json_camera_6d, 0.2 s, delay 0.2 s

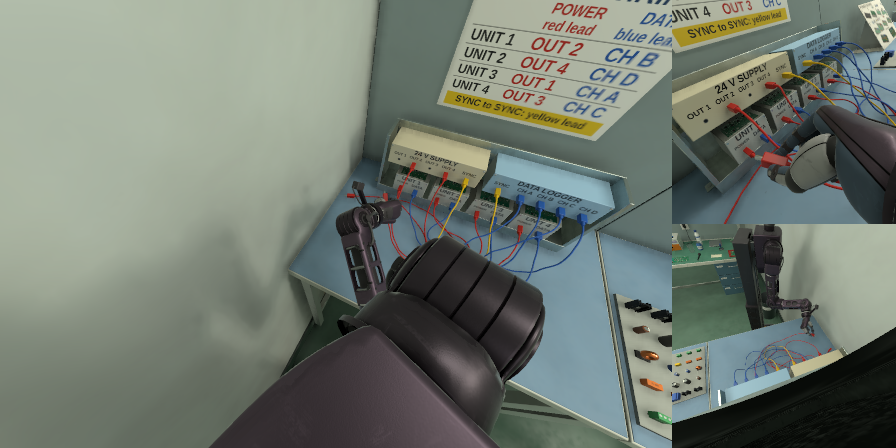R 145 -71 676, 5 -36 93, 100 5 -4, 2, tips 13 29 104, 13 49 105, 5 38 53, -8 36 48, -18 35 43. Base. Head -45 55. Camera 1526, 0 -57 -82
{"arm": {"position": [0.145, -0.071, 0.676], "rotation": [0.029, -0.932, -0.360, 0.998, 0.045, -0.035], "gripper": 0.002, "thumb": [0.013, 0.029, 0.104], "index": [0.013, 0.049, 0.105], "middle": [0.005, 0.038, 0.053], "ring": [-0.008, 0.036, 0.048], "little": [-0.018, 0.035, 0.043]}, "base": [0.000, 0.000, 0.000], "head": [-0.784, 0.961]}

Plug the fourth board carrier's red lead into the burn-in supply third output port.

{"arm": {"position": [0.209, -0.128, 0.666], "rotation": [0.219, -0.945, -0.241, 0.948, 0.265, -0.177], "gripper": 0.000, "thumb": [0.015, 0.042, 0.099], "index": [0.015, 0.037, 0.100], "middle": [0.005, 0.038, 0.052], "ring": [-0.008, 0.037, 0.047], "little": [-0.018, 0.035, 0.043]}, "base": [0.000, 0.000, 0.000], "head": [-0.782, 0.961]}
